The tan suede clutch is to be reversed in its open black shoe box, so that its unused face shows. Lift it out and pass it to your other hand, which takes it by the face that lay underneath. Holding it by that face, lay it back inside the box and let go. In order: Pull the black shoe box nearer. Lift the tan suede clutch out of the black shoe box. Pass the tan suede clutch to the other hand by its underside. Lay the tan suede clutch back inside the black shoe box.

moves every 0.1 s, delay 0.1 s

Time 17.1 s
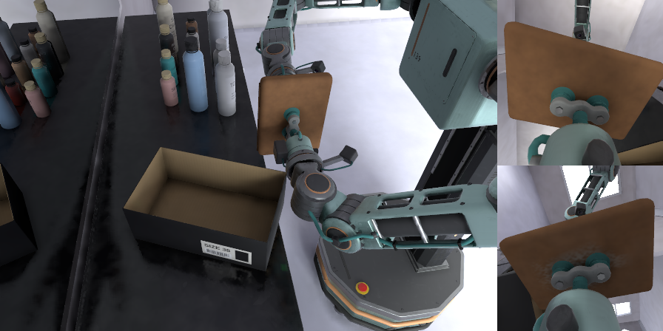C548 R524632404513502401498400498000e531624529 L521633396487498599499600502000e585596308

hold
R498498520 L497497523
R499499516498500500530
R500499505 L499499508
R502501490 L501501493
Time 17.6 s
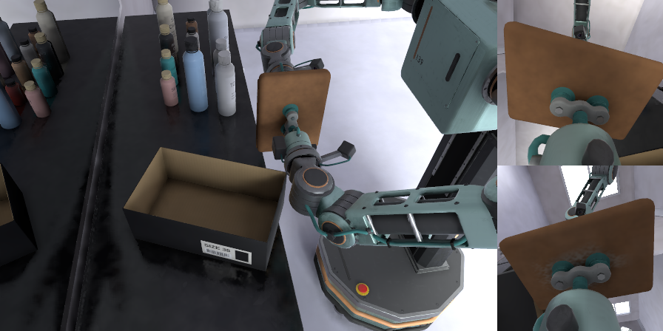C548 R523631408513500401498400500000e533624534 L520632400487500599500600500000e582593310

hold
hold
hold
R497501525
R493501546
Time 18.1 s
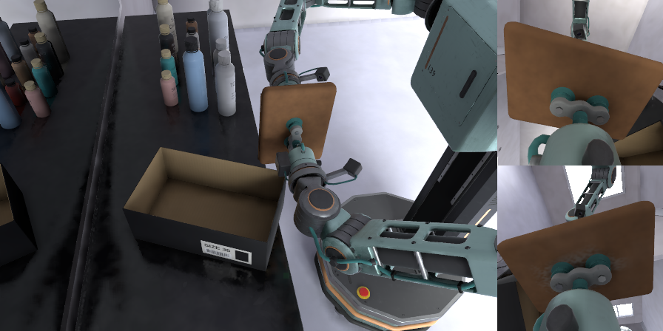C548 R525631396514504401499400495040e534625539 L522633389486496599499600504000e579592313

R488502565 L494498534496500499500
R486503570 L491497526494498497500
R488503558e494491493 L489497508493495493500
R492502531 L487497488490491489500
R495501505 L484497475487488486500
